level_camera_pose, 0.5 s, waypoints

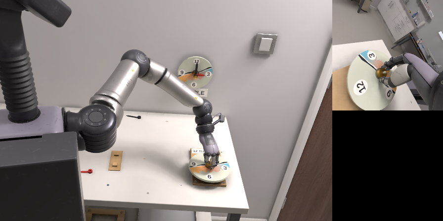R 206 772 866, 0 100 0, 29 0 -96, 18, tips 7 21 104, 21 51 106, 7 52 105, -9 36 46. Base. Camera 830, 3 54 84, 100 -6 0
R552693466500600500529500404018t500500500i500500500m500500500r500500500 B500500500

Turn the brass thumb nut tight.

R552693466500600500528500404036t504493500i499511499m499510499r500499504
